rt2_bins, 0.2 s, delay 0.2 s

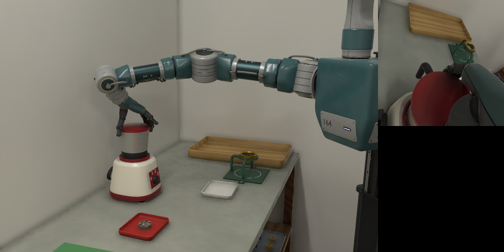R 542 -522 238, 5 -17 -98, -96 -28 0, 96, tips -5 -9 120, 24 116 119, 5 112 121, -16 107 118, -30 120 89. Base. Camera 795 840 579, -32 -92 -23, -95 32 0

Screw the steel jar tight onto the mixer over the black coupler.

0 128 128 128 127 129 123 9 128 128 128 128 128 128 128 128 128 128 128 128 128 128 128 128 128 128
